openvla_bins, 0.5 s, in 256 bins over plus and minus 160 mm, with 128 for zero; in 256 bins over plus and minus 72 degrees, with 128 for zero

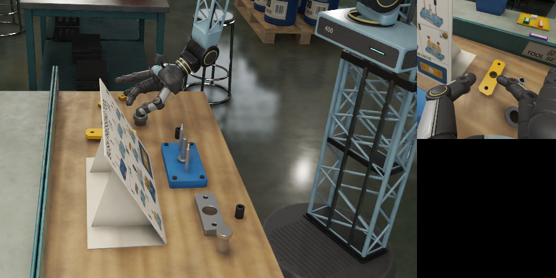R -227 -108 1802, -75 64 -16, -54 -46 70, 44, tips 0 -35 176, 30 124 157, 0 33 178, -30 125 157. Camera 928, 9 -87 -49

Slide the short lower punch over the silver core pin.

66 117 184 125 158 146 74 128 128 128 128 128 128 128 128 128 128 128 128
